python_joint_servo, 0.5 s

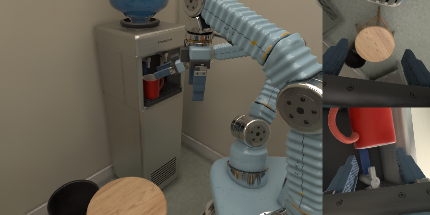R joints -10 -32 -28 128 -31 12 -3, 424 -440 801, 91 -11 -41, 12 99 0, 67. L joints -67 20 -14 66 -8 110 51, 310 -39 912, 0 0 -100, 0 100 0, 94. Torso joints 215. Camera 398 549 1187, 1 -87 -50, -100 -1 0
right.servo_j([-0.181, -0.562, -0.481, 2.230, -0.546, 0.216, -0.060])
right.gripper.move(0.067)
left.servo_j([-1.162, 0.353, -0.240, 1.153, -0.132, 1.925, 0.898])
left.gripper.move(0.094)
torso.move(0.215)

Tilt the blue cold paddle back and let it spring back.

right.servo_j([-0.229, -0.601, -0.587, 2.331, -0.578, -0.057, -0.110])
right.gripper.move(0.050)
left.servo_j([-1.163, 0.353, -0.240, 1.154, -0.133, 1.924, 0.898])
